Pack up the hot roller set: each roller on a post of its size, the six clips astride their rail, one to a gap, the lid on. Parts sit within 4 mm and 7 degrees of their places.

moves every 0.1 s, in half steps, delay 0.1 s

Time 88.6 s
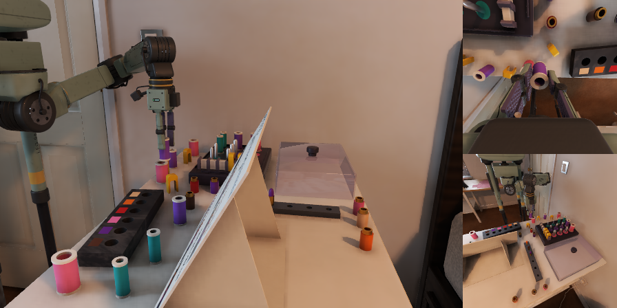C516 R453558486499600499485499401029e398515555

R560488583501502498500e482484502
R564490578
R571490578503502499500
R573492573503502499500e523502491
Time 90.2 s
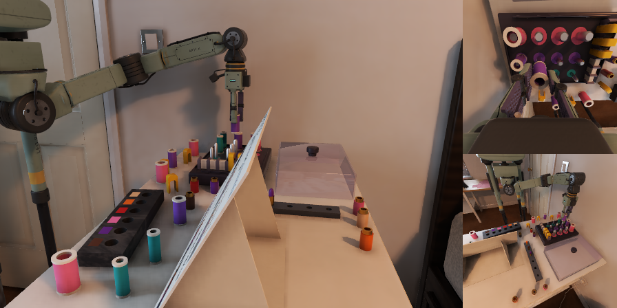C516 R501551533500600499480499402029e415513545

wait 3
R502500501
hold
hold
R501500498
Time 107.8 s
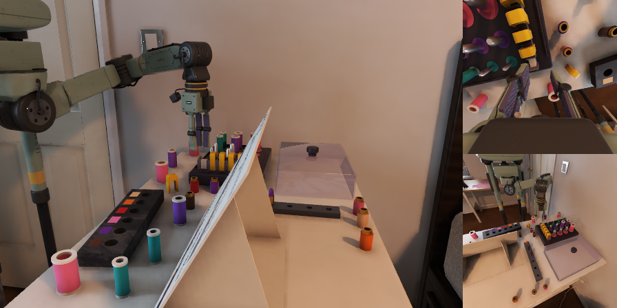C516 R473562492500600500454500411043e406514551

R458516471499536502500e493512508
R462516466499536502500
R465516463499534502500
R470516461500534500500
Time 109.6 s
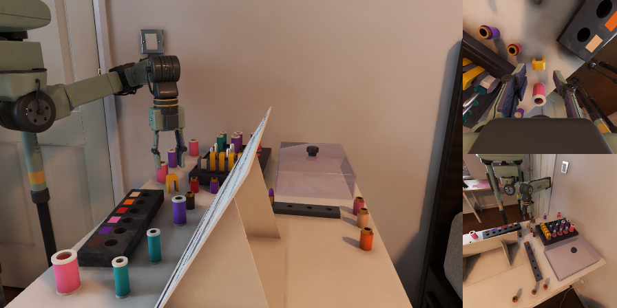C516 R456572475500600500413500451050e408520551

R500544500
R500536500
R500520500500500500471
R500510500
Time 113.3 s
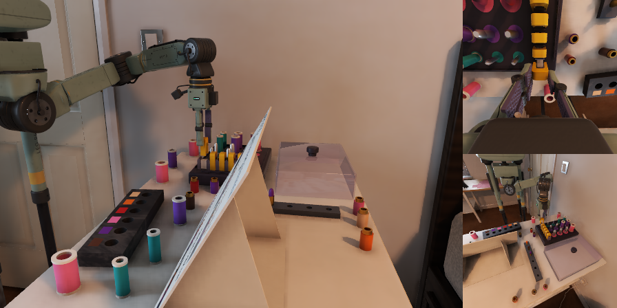C516 R477561495500600500481500402028e406512550

R500546500500500500500
R500530500
R500516500500500500510
R500508500500500500509
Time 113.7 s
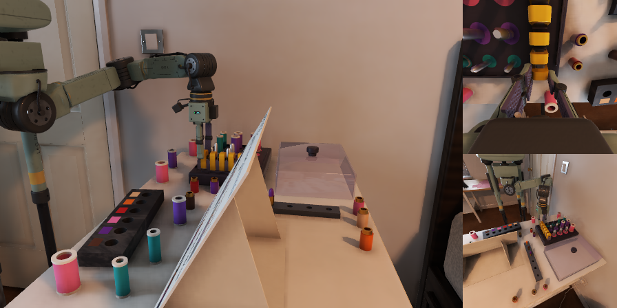C516 R477570495499600500481500402028e406515551

hold
hold
R500500500
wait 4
R500486500
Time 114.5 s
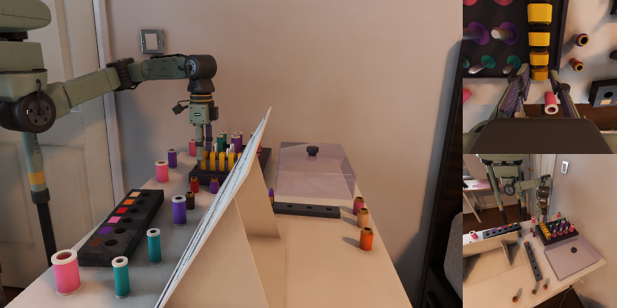C516 R477570495499600500481500402037e406516551

R499468502
R498446510
R495436524500496500500e483466500
R489460556500486500500e463480514
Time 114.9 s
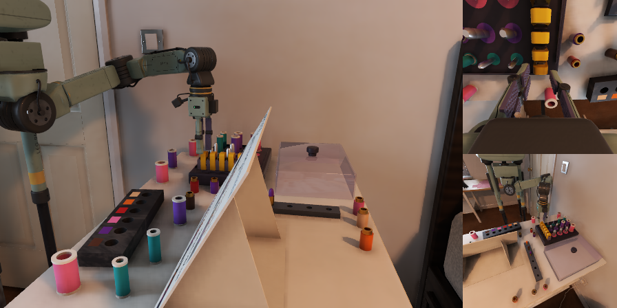C516 R476564496499600500480500402037e406514551

R482496587500478500521e445500526
R479516601500474500500e437514531
R479520601500474500500e441512527
R479520601500474500500e442512523
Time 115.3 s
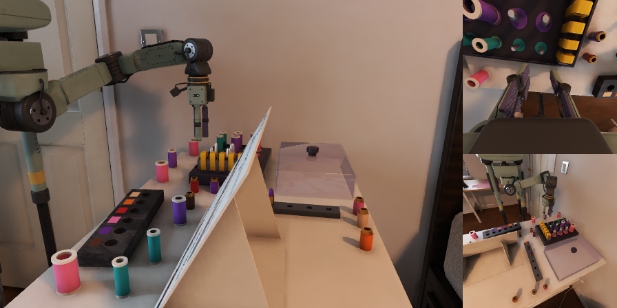C516 R473560513500600500495500400042e395512556

R480518604502474501500e445512520
R479518601502474501500e451512516
R480520597500474500500e459512512
R480520597500474500500e460512510
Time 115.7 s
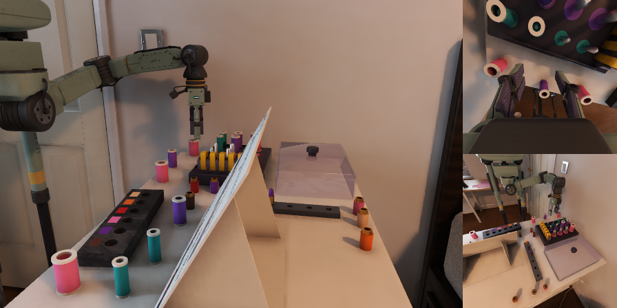C516 R469564535500600500515500401058e383515560

R482516592502476501500e469510508
R483514579502480501500e474508505
R488510560503484499500e481506504
R493506540503488499500e489502502
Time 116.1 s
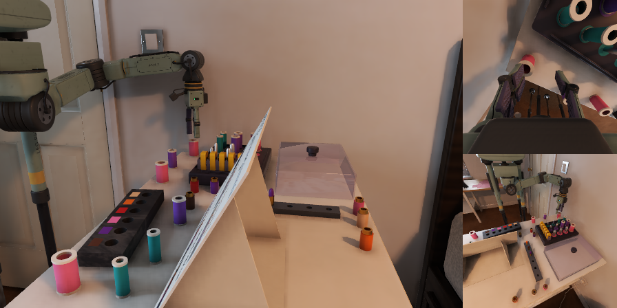C516 R465567553499600500531500405058e375517562

R495504524
R498504512500498500500
hold
hold
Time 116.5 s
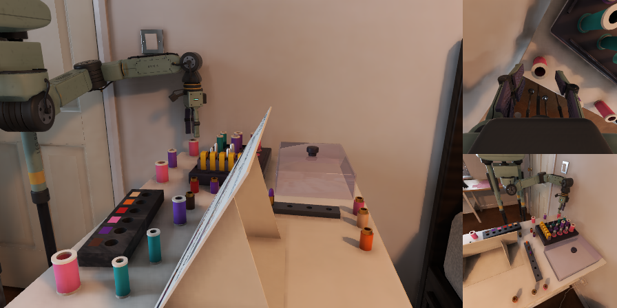C516 R463569561500600500538500407058e374518562

hold
hold
R499510497
R495522496500498500500
R496536499
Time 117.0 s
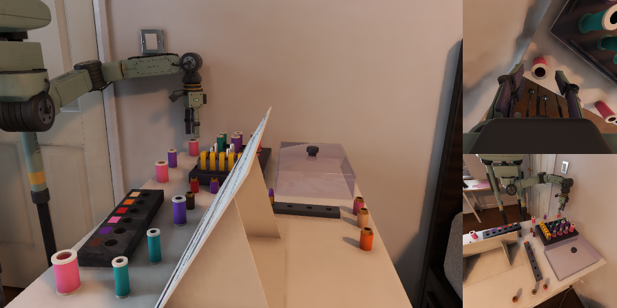C516 R463570561500600500538500407058e373519562

R498544499
R500538500
R500522500500500500471
R500510500
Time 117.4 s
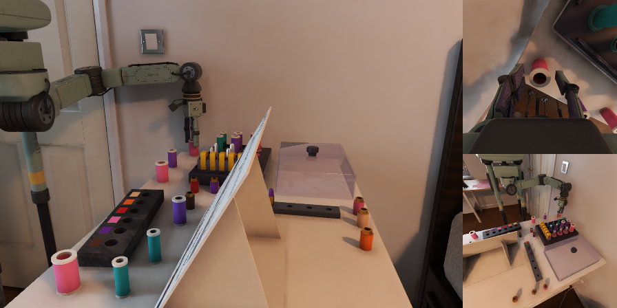C516 R463578561500600500539500408058e373523563

hold
hold
hold
hold
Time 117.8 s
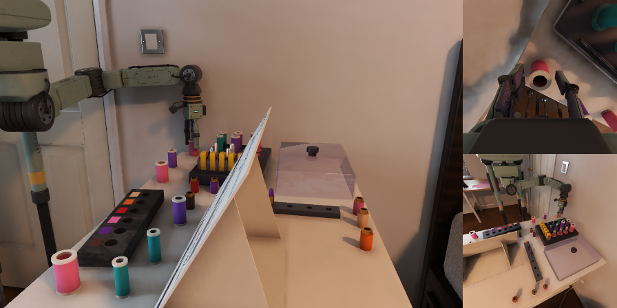C516 R463579561500600500539500408058e373524563

hold
hold
hold
hold
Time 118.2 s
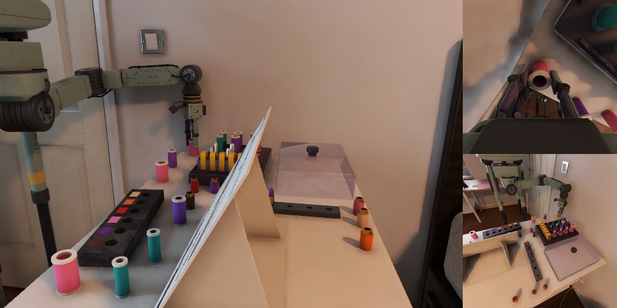C516 R463579561500600500539500408036e373524563

R501486498e501486498
R501466498e501476496
R505436498500492500490e505464493
R510416495500482500500e512456490
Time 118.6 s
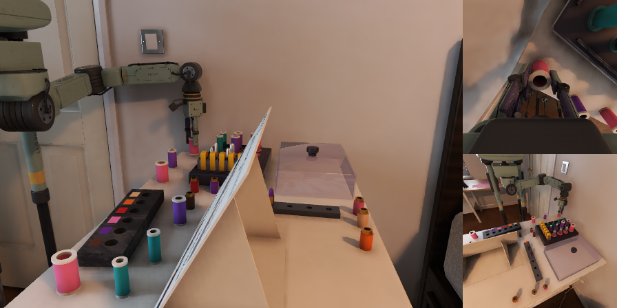C516 R463576561500600500539500408036e373521563

R525408486500476500500e532450484
R542412475500474500500e548452480
R563432464500472500500e569460475
R579460455500472500500e584472470
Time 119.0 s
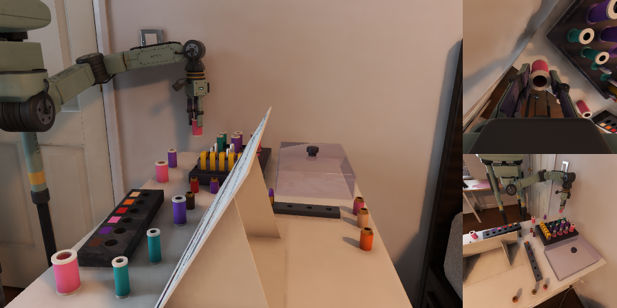C516 R468557558500600500554500416035e379511560

R589482451502472501500e590486466
R593494448503470499500e592492462
R593500446501470498500e587498458
R593502448501472498500e589500451
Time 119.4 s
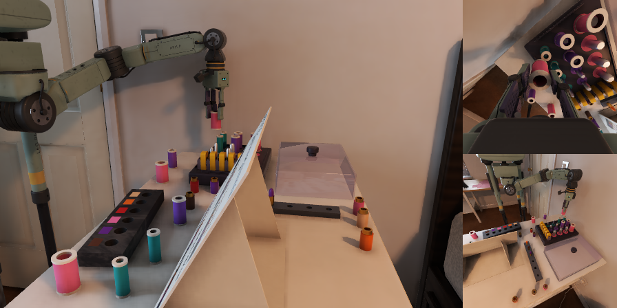C516 R484551549499600500569501427035e399507552

R592502450501472498500e588502444
R587502452501474498500e583504440
R573502459501478498500
R560502467501482498500
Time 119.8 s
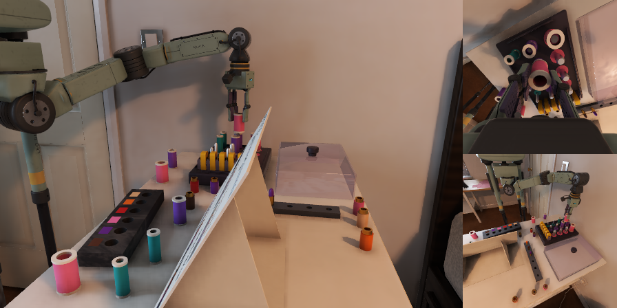C516 R507551536499600500584501446035e419507539

R540504479501488498500
R523502490503492499500
R510500495
R503500499
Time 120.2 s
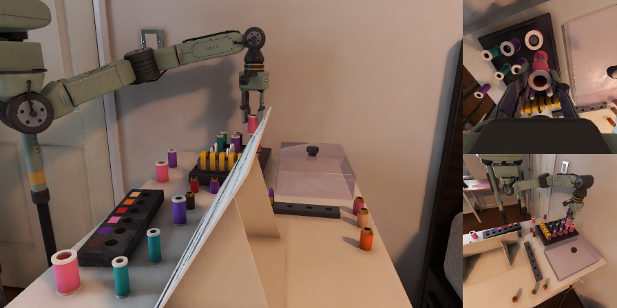C516 R516551530499600500589501455035e428509531

hold
hold
hold
R501508503498500499500
R501516503
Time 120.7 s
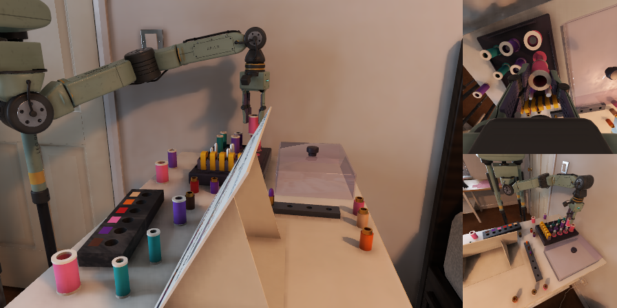C516 R517551530500600501589501455035e429509530

R499530502
R499544502
R499554502e492520516
R502552501e493518512
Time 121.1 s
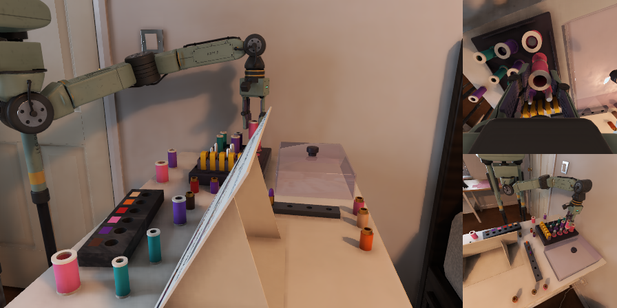C516 R517556531500600500589500455035e428512533

R500544500e494518510
R500536500
R500522500
R500512500500500500510
